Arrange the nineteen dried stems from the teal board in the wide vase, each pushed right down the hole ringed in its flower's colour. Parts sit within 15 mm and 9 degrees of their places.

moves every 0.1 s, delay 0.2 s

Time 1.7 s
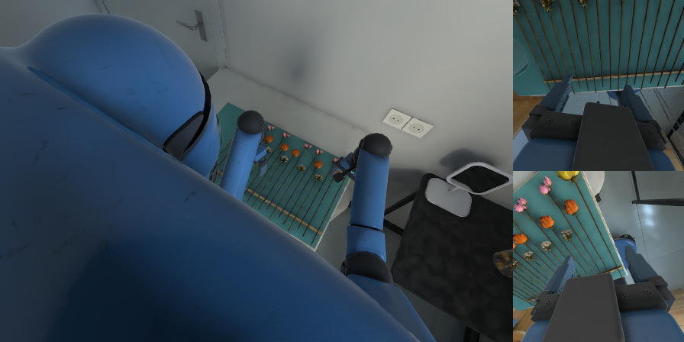C564 R578687331500600500567500425094e558635254 L496687351500600500566500425094e472653279 E548563

hold
B496499506
B486497521
B474495538
B465493550
B463493553
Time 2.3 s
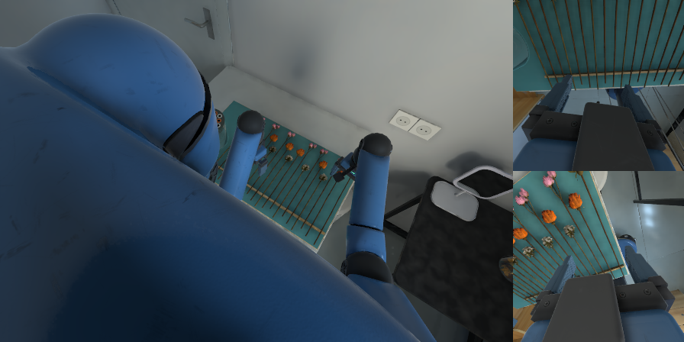C564 R577687330499600500566500425094e557635253 L495687350499600500566500425094e471653279 E548563

B467493548
B476495535
B489498517
hold
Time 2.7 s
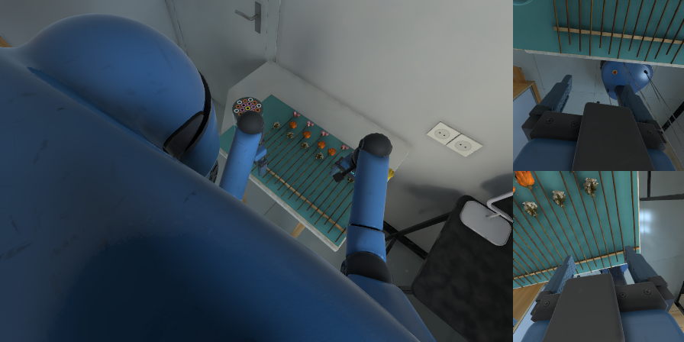C564 R580686332501600500567500425094e563635256 L497686351501600500566500425094e477653282 E548563

hold
hold
hold
hold
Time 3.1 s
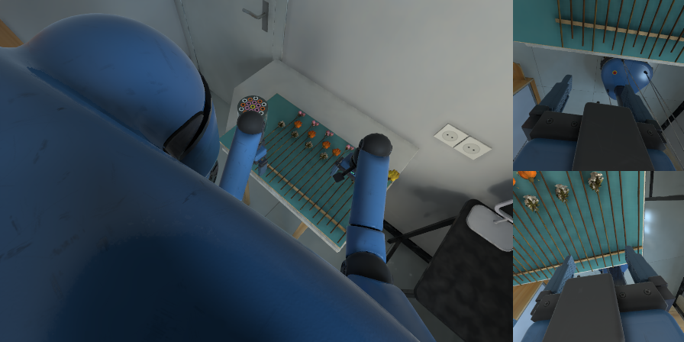C564 R577687331500600500566500425094e556635253 L495687350500600500566500425094e470653278 E548563

hold
hold
hold
hold
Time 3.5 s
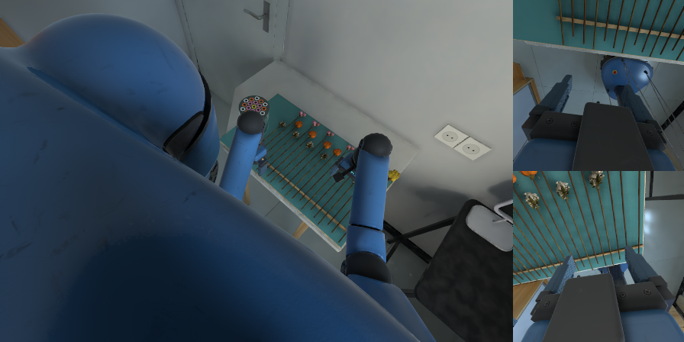C564 R579686332500600500566500425094e559635255 L497686351500600500566500425094e473653280 E548563

E499500
E483494
E455484
R499499499 E426474
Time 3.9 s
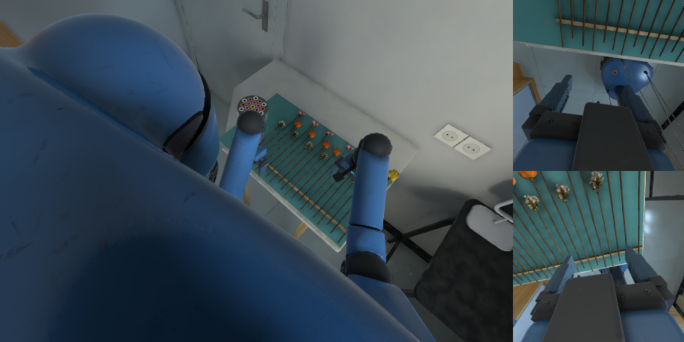C564 R577687331500600500567500426094e557635254 L495687351500600500567500425094e471653278 E548563

E411469
E418472
E444481
hold
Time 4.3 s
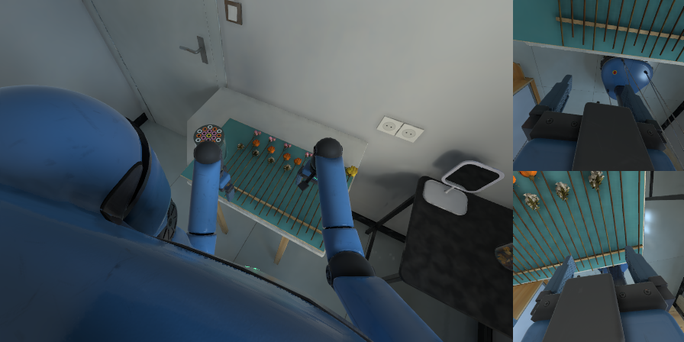C557 R545689349500600500586500449094e549637270 L460689343500600500586500449094e459655267 E530557

hold
hold
hold
hold
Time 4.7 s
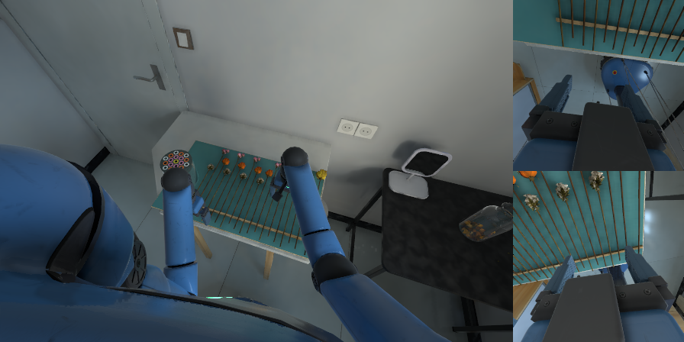C555 R527690354500600500593500462094e543638276 L445689335500600500592500462094e455656260 E522554

hold
R509497494502500499500 L496495507503500499460
R519493487504500498500 L490489514506499498460
R529490481507500497500 L485482522510499496460
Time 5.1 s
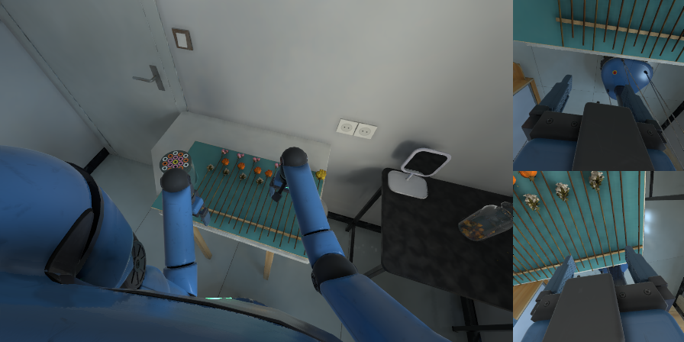C555 R528689353500600500593500462094e543638276 L445689335500600500592500462094e455656260 E522554

R537488476509500497500 L481478529512499495460
R541487473509500496500 L477474533513499495460
R544486472509500496500 L476473535514499496461
R544486472510500496500 L475473537513498496500
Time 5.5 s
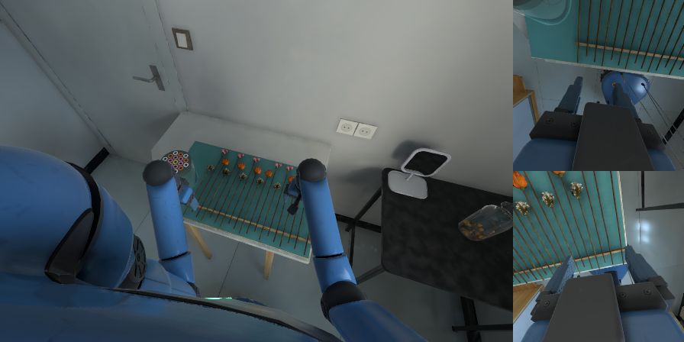C555 R542685344504599512593501462094e548646263 L437681347507598516593500463050e454656266 E522554

R544486471510500495500 L475472537512498495500
R544486471510500495500 L475472536512499496500
R545485471510500495500 L475472535511499497500
R545485471510500495500 L475472534509499497500
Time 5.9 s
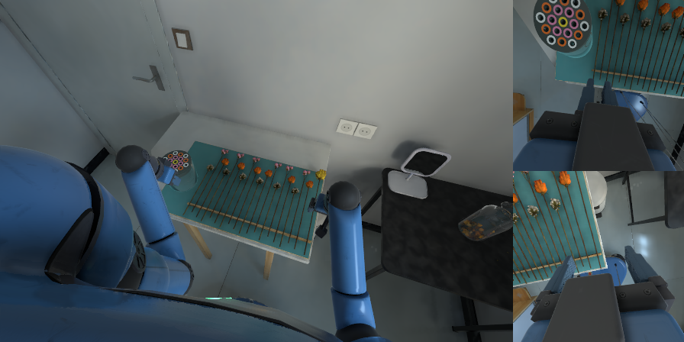C555 R561678331510596527593501463094e554653244 L426668363513593535594500465018e448654278 E522554

R544485472510501495500 L475472534508499497500
R541486474509501496500 L477474532507499498500
R537487477508500496500 L480478527505499498500
R528490483507500497500 L485484520503500499500
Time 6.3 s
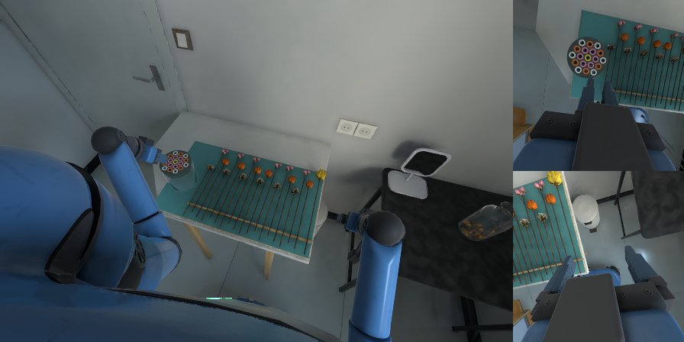C555 R580671319516589541593500462094e555656227 L415656379517586548594500466018e439650291 E522554

R519494488504500498500 L490490513502500500500
R509497494502501498500 L496495506
R503499499
hold
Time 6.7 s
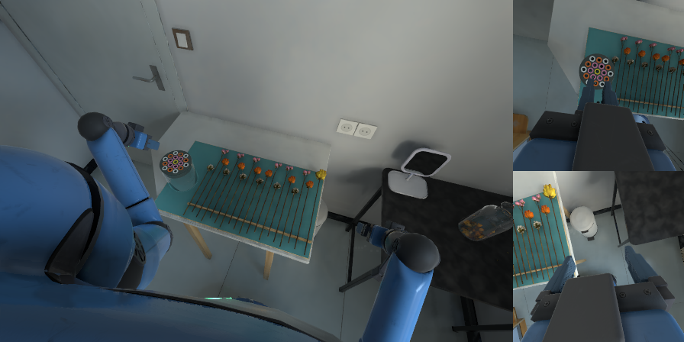C555 R591668311519585549593500463094e552656218 L409650387518584551594500467018e433646300 E522554

hold
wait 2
L499499499
hold
hold
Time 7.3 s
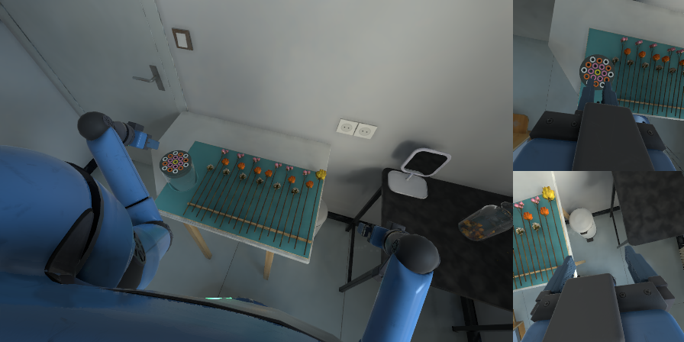C555 R591668311521585549592500462094e552656218 L409650387518584551594500467018e433645300 E522554

hold
R500502499 L500502500
R500508499e500508500 L500509500e500509500
R500516500e500518501 L500517499e500518500
R500522500e500522500 L500522500e500522499
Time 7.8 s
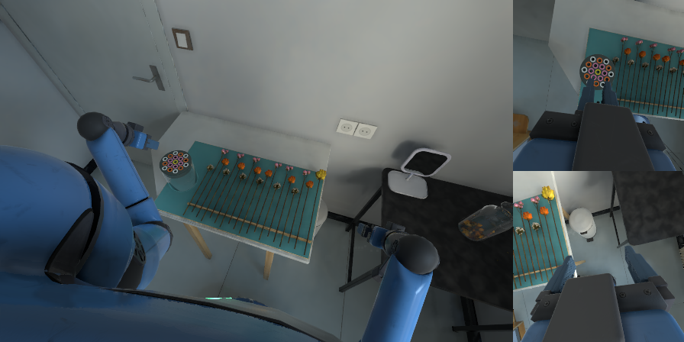C555 R591668311521585549592500462094e552655217 L409650387518584551594500467018e432645300 E522554

R500525501e499521499 L500524501e501522498
R500524500e499520499 L500524500e501522498
R500521500e500520500 L500521499e501521499
R500516499e501520502 L500516499e499519501
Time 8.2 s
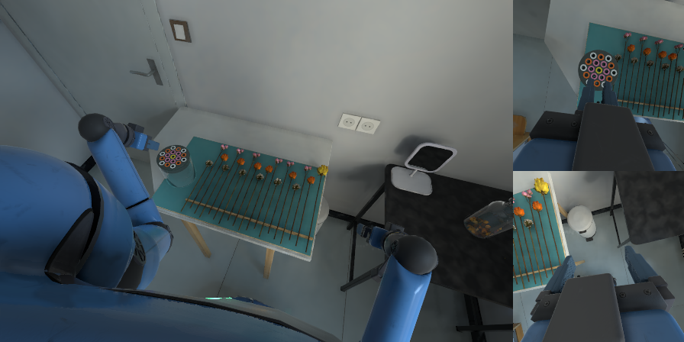C555 R591669311520585549592500462094e552654217 L409651387518584551594500467018e433645299 E522554

R500508499e502515504 L500508500e498513503
R500501500
hold
hold
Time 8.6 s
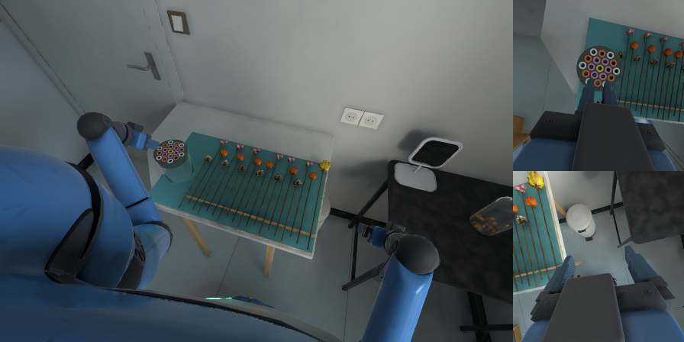C555 R591667311521585549592500462094e552655217 L409650387518584551594500467018e432645300 E522554

hold
hold
hold
hold
hold
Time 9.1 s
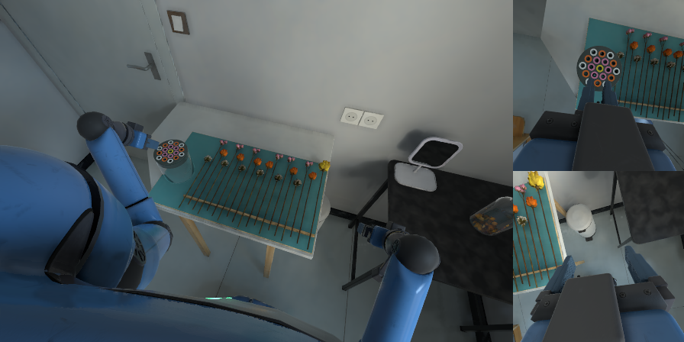C555 R591668311521585549592500462094e552656218 L409650387518584551594500467018e432645300 E522554

hold
L508505502498499502497
L518510505496499504500
L529514508493498507500
L537517511491498509500
L541520512490498511500
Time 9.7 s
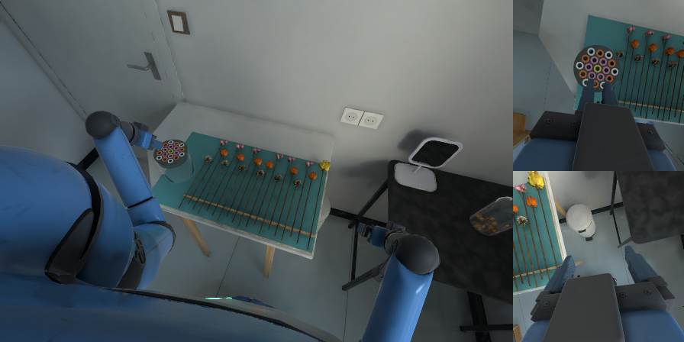C555 R592668311521585549592500462094e552656218 L413652388515586549595502468016e435646300 E522554

L542522511489497511500
L541525511489497511500
L536529511488497512500
L528535511488497513500
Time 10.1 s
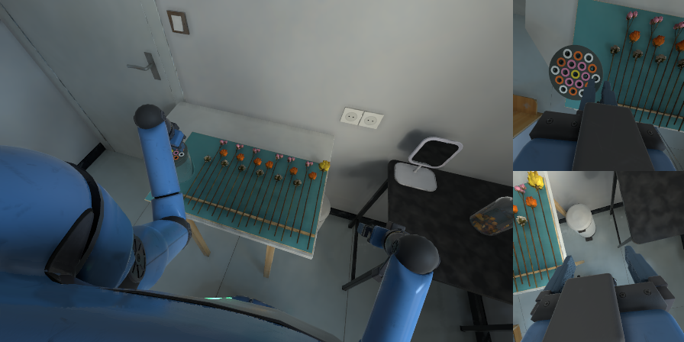C555 R591668311521585549592500462094e552656218 L430661393499594535595512470015e445646304 E522554

L520538511488497513500
L511542510488497512500
L504544508488498511500
L497539505491498509500
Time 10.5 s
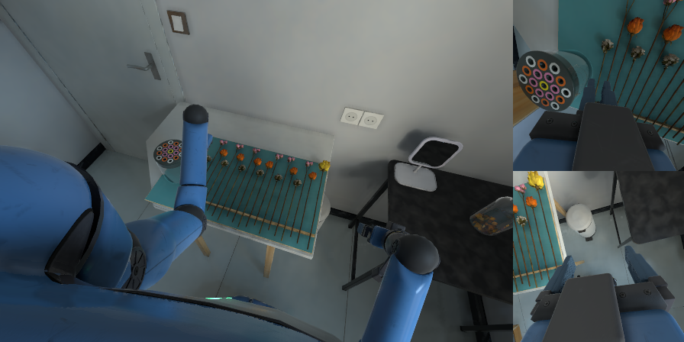C555 R591668311521585549592500462094e552656218 L443676398479596516592525471015e455642311 E522554

L493531502494499506500
L493523500
L494515500500500501500
L496508500
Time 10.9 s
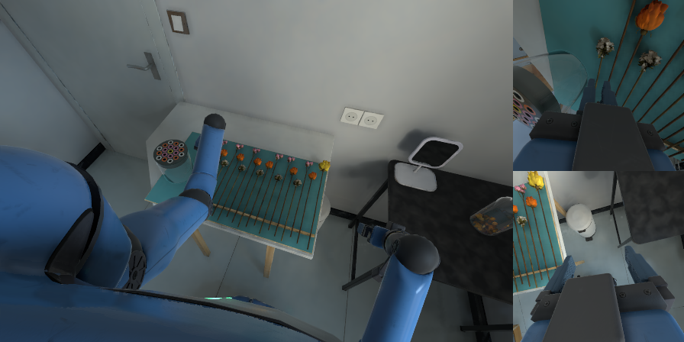C555 R591668311521585549592500462094e552656217 L443694400465594501589534470015e458636319 E522554

hold
hold
hold
L497507499500500499500
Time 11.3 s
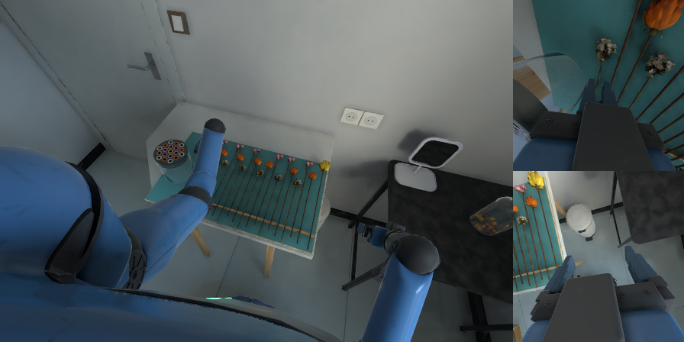C555 R591668311521585549592500462094e552656218 L441698401464593501589535470015e458636320 E522554

L494515499
L493517500
L494514501
L497508500
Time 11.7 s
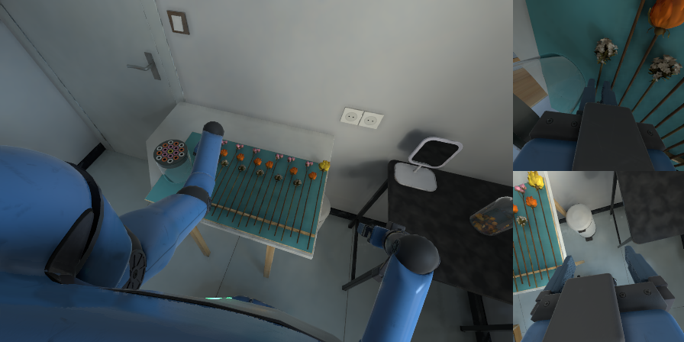C555 R591668311521585549592500462094e552656218 L440703400465594501589534470015e457636321 E522554

hold
hold
L500499500500500500485
hold
hold
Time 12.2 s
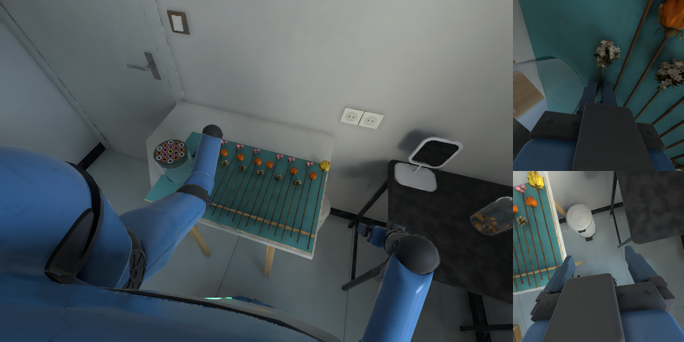C555 R591668311521585549592500462094e552656218 L439706400465594501589534470015e456635321 E522554

hold
hold
hold
hold
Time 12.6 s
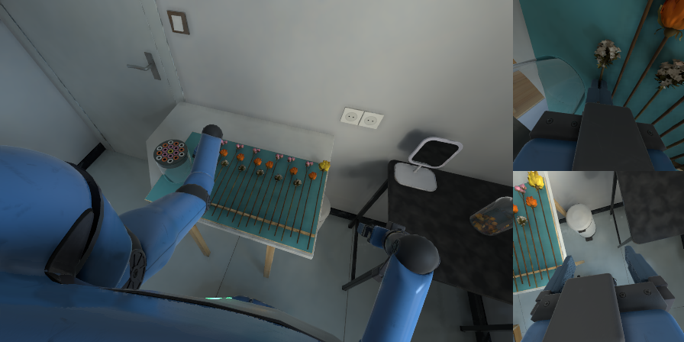C555 R591668311521585549592500462094e552656218 L439706401465594501589534470004e456635321 E522554

hold
L501490500501500499500
L502479500504499498500
L506469501509499497500
L510463501513499495500
L510457501516499494500
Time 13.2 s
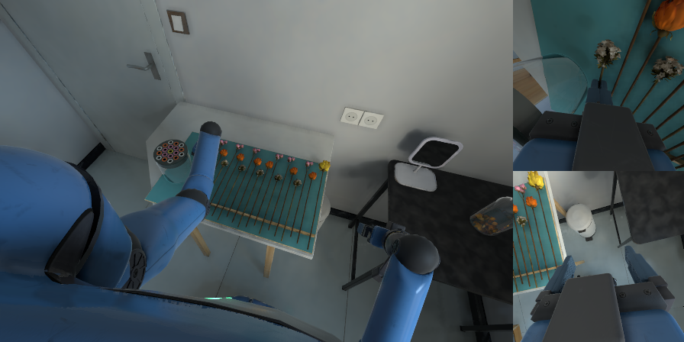C555 R591668311521585549592500462094e552656217 L439699401467594505590533472004e456637319 E522554

L507453501517499493500
L502450501517498493500
L497447502517498493500
L491446503516499494500
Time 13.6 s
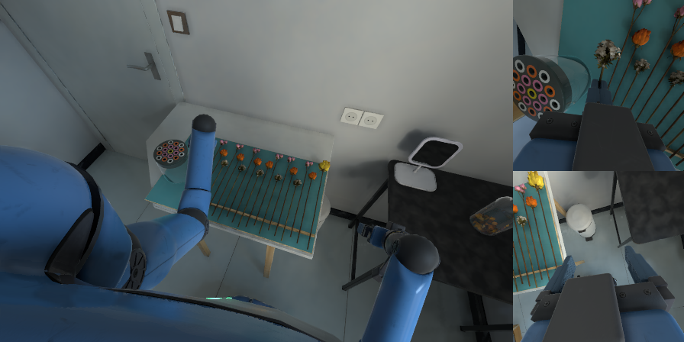C555 R591668311521585549592500462094e552656218 L443679401476593528593530481004e455644308 E522554

L486447503515499494500
L482448505515499494500
L478449506515499494500
L475450508516499494500
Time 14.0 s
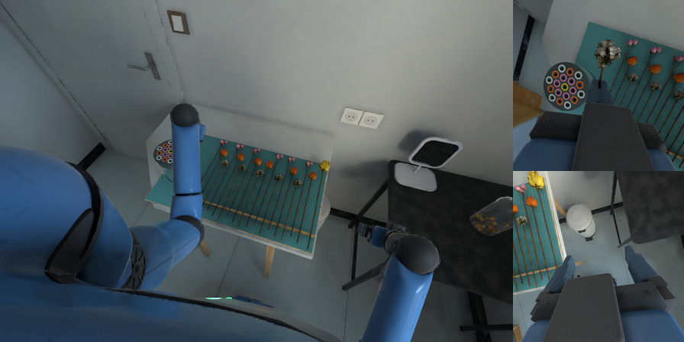C555 R591668311521585549592500462094e552656218 L439656402484585550596524490004e453646304 E522554

L472452510516499494500
L470456513516498494500
L470459515517498493500
L473466517518499493500
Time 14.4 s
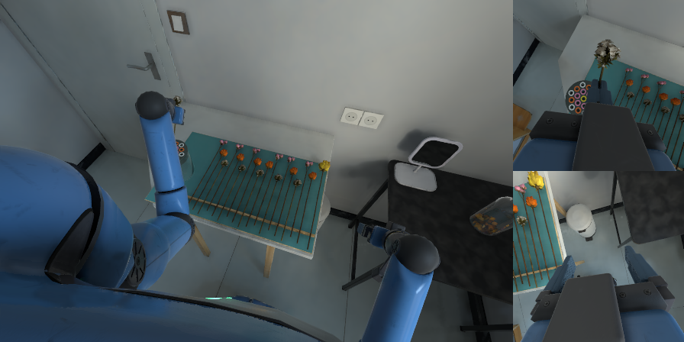C555 R591668311520585549592500462094e552656218 L427634406490572569599517496004e446645307 E522554

L475472519518499494500
L478480520518498494500
L481486520518498493500
L487495519516499494500
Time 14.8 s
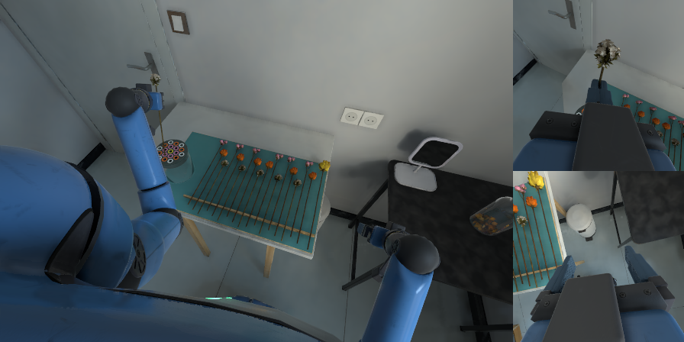C555 R591668311521585549592500462094e552656218 L415620414495552585600507502004e439642308 E522554

L492502516513499496500
L496508510508499497500
L498510504504500498500
L500506501
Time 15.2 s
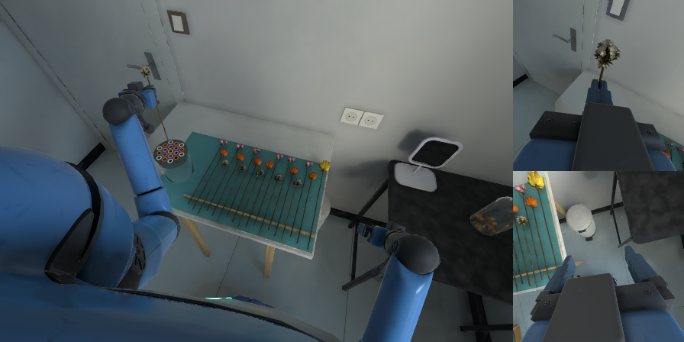C555 R591668311521585549592500462094e552656218 L410618422497533594600498504004e437643306 E522554

hold
hold
L500500500
L500501500
L500505499501499501500
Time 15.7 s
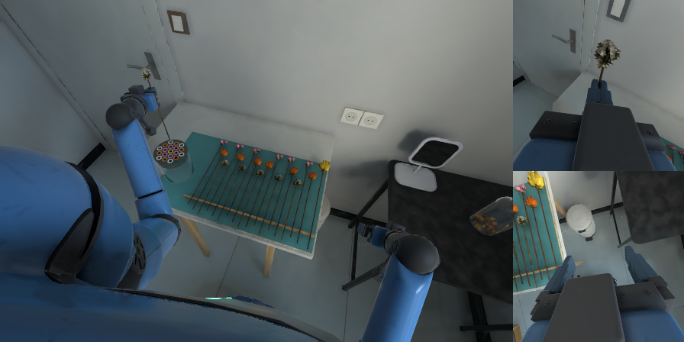C555 R591668311521585549592500462094e552656218 L410620423498531595600496504004e437644304 E522554

L501510499
L501512498
L501513497
L501520495
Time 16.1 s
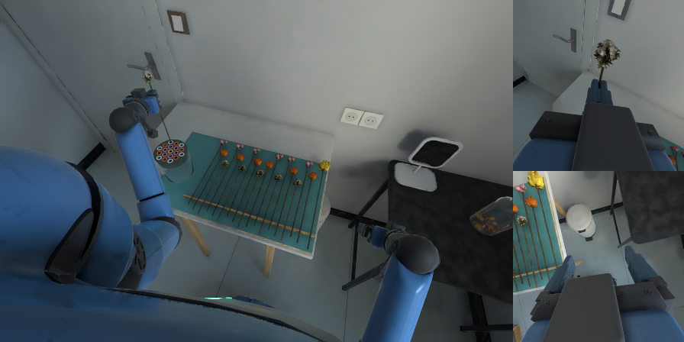C555 R591668311521585549592500462094e552656218 L410623423497530595600497504004e438645303 E522554

L501526494
L501533493
L501536492
L502537492
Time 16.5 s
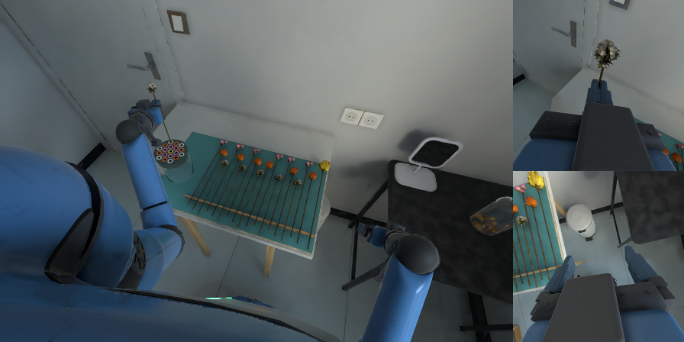C555 R591668311521585549592500462094e552656218 L410633420497530595600497504004e440648298 E522554

L502537492
L501532493
L501525494
L501517496
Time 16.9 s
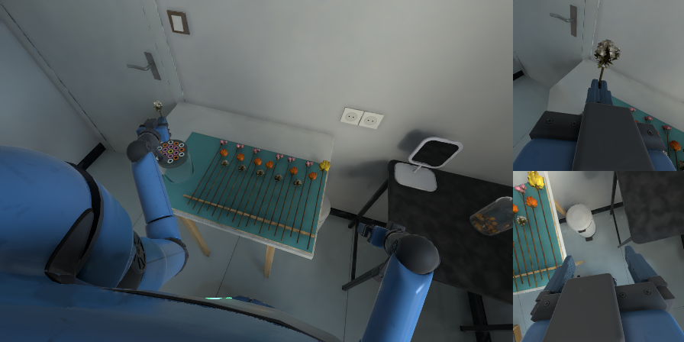C555 R591668311521585549592500462094e552656218 L411650417497530595600497504004e443651290 E522554

L500510498
L500504499
hold
hold
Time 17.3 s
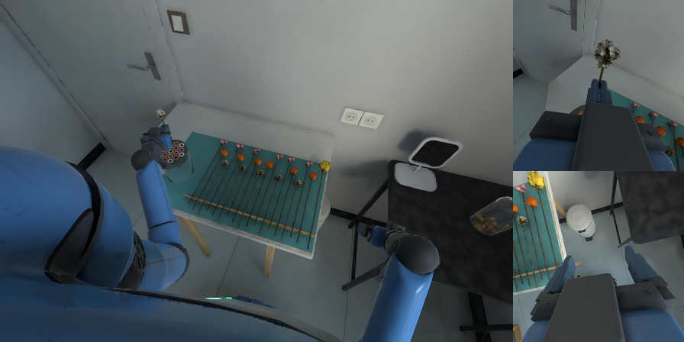C555 R591668311521585549592500462094e552656218 L411656416497530595600497504004e444652287 E522554

L500501500500500500510
L500501500500500500509
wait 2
L500499499500500500504
L501496490499500500500
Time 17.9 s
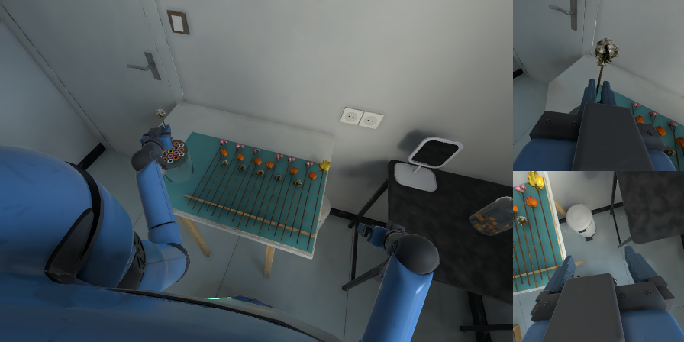C555 R591668311521585549592500462094e552656218 L411657415497530595600497504014e444652287 E522554

L503494480498501500500
L509494474493502501500
L515496473487503502500
L521501477483504502500
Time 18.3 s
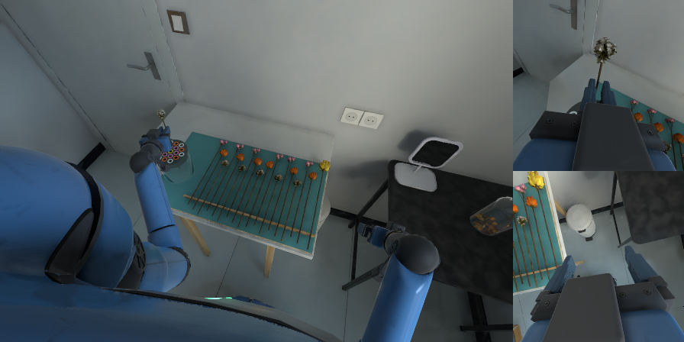C555 R591668311521585549592500462094e552656217 L412656411497531595600497504018e445653283 E522554

L524505483481505503500
L526508488481505503500
L528510491481504503500
L529513493481504503500
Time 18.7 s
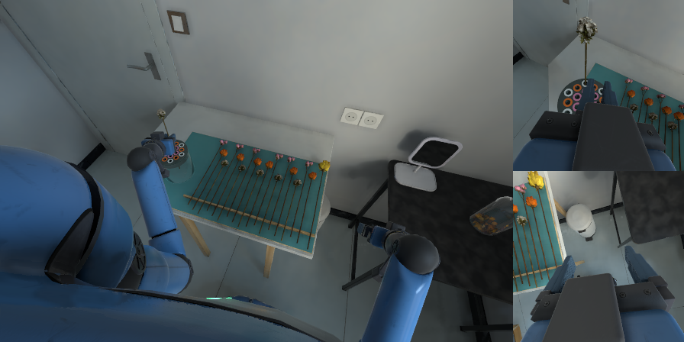C555 R591668311521585549592500462094e552656218 L420656401501553585600501498018e447654282 E522554

L529517494481505503500
L529520497481505502500
L527522500482505502500
L524524502482504503500
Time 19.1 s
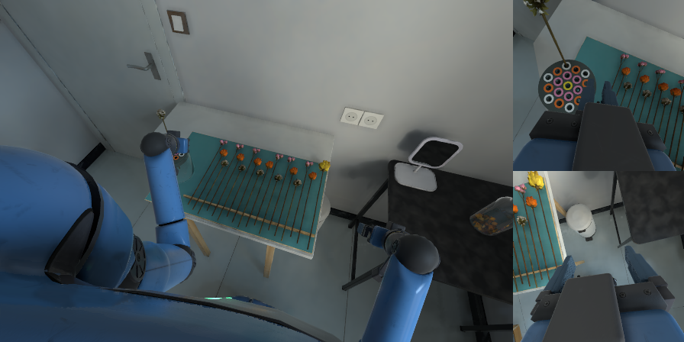C555 R591668311521585549592500462094e552656218 L433662397503575566599505491018e448652288 E522554

L521525503481504503500
L519524503481505503500
L516524503482505502500
L514524504482504502500
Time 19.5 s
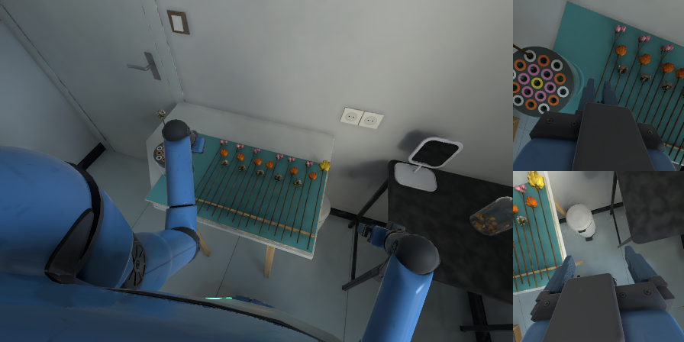C555 R591668311521585549592500462094e552656218 L444673398502591542598505483018e450649299 E522554

L512523504482504503500
L511524503482505503500
L509525502482505503500
L506525500485503502500
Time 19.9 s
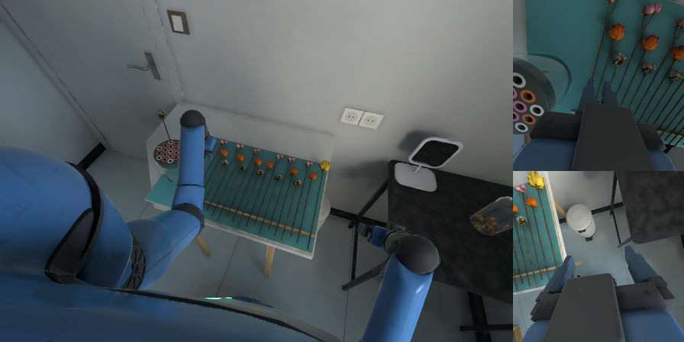C555 R591668311521585549592500462094e552656218 L450684399500599515597503475018e453642312 E522554

L504523499489502502500
L502520498494502501500
L500515498498501500500
L499508498
